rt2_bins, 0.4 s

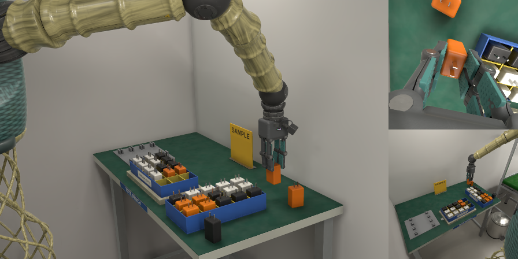R 683 -621 131, 0 0 -100, -93 36 0, 29. Base. Camera -500 -1354 674, 71 64 -29, 66 -75 -5

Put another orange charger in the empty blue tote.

0 100 196 156 128 128 130 215 128 128 128
